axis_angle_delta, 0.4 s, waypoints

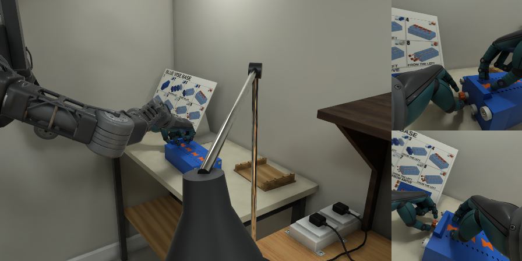R 627 62 78, 16 29 -95, 96 17 21, 19, tips 15 30 124, 24 64 125, 6 64 125, -10 40 66. L 633 139 31, 32 -58 -75, -95 -18 -26, 14, tips 16 -27 124, 16 -67 126, 7 -45 64, -10 -42 57. Base. Camera 271 -1178 595, 29 89 -34, 95 -31 0

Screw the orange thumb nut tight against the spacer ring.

right position: -0.4 -0.3 -1.5; rotation: -0.91 0.36 -0.20 0.5; gripper: 3.3; thumb: -0.6 -1.4 0.2; index: 0.0 0.0 0.0; middle: 0.0 0.1 0.0; ring: 0.0 0.0 -0.1
left position: -0.5 1.7 0.8; rotation: -0.60 -0.76 -0.23 0.2; gripper: 1.6; thumb: -0.1 0.1 0.0; index: -0.1 -0.1 -0.1; middle: 0.0 0.1 0.6; ring: 0.0 0.2 0.9
base: 0.0 0.0 0.0
